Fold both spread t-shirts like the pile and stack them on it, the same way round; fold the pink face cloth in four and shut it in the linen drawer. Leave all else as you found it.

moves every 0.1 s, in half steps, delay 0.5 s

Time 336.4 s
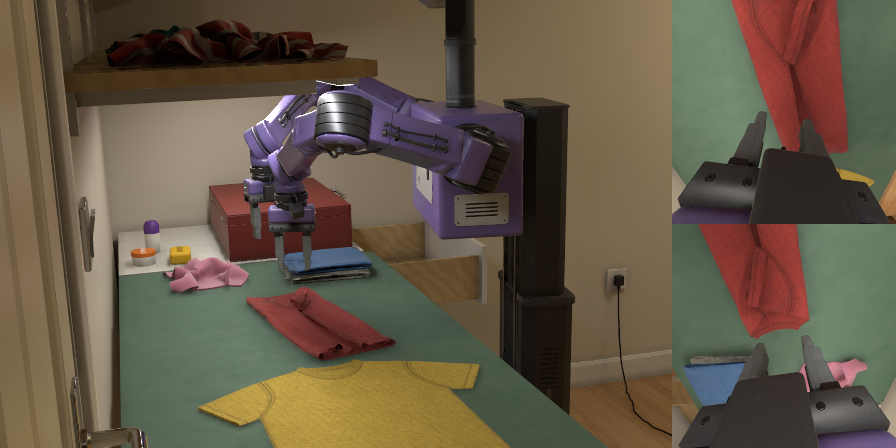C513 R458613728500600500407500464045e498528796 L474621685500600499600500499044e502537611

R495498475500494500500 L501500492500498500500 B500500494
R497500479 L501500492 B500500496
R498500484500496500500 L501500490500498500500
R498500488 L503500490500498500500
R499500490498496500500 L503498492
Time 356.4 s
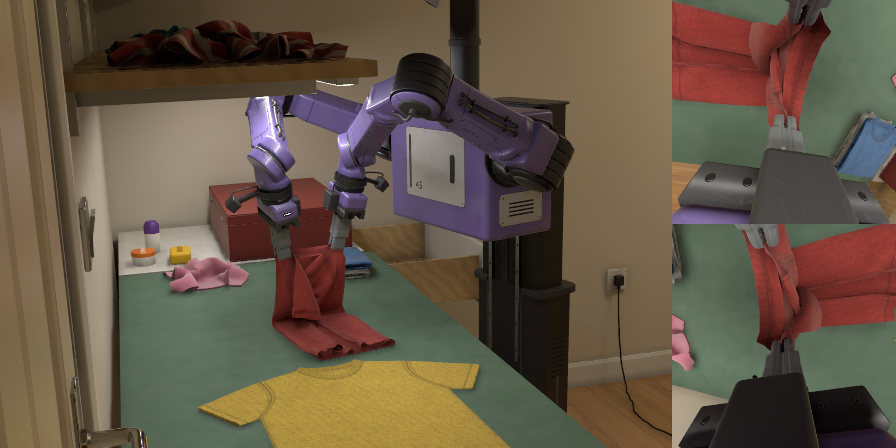C513 R469613680504597526547521414004e464533745 L496613694477597511459480589003e536524616

R499500510 L499498508
R499500508 L499500506
hold
hold
hold
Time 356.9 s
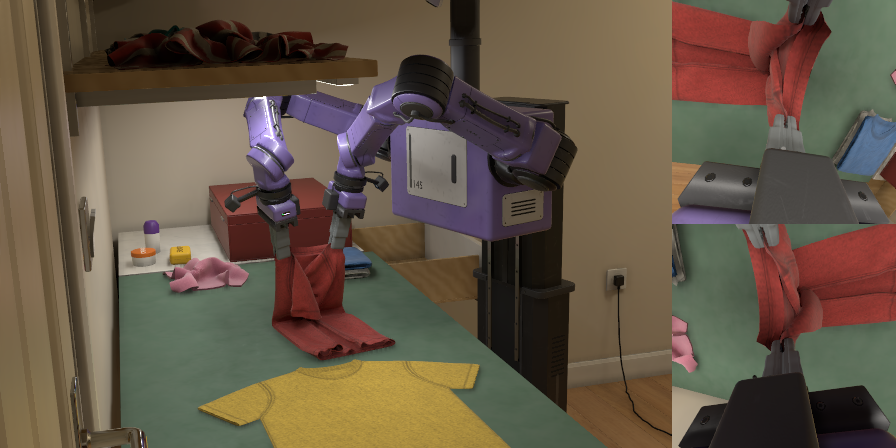C513 R469613682505596526546521413004e462533747 L496613695477597512460480589003e537524618

hold
hold
hold
hold
hold
R514500474504500503500 L514500474504502503500
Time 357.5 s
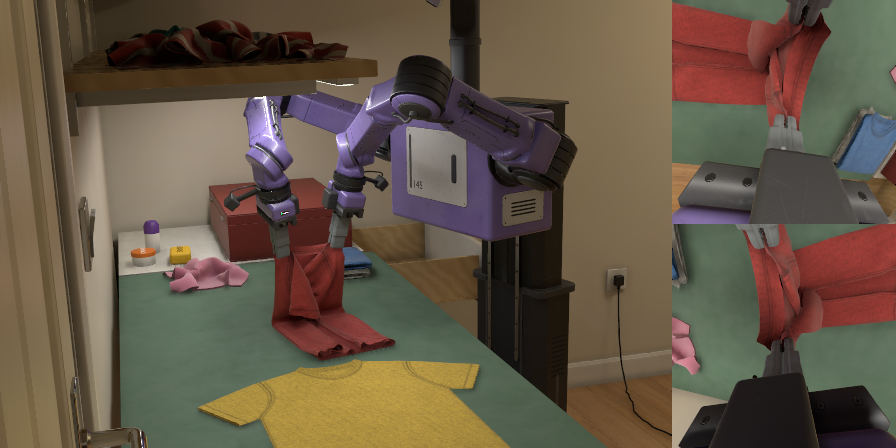C513 R468613684505597526544521413004e462533749 L496613697478597512461480590003e536525618

R528502447506502503500 L528502447508504503500
R539508425507500505500 L537508424509504505500e547506412
R544516415507500505500 L542516415510504503500e551514408
R542526415507500505500 L542526415508502503500e551520412
R539534421508498503500 L539534423508502503500e552524418
R536542428508498503500 L536542428508502503500e551530424
R534548430506498503500 L534548432508502503500e550536428
R533552434506498503500 L533552434508502503500e550542432
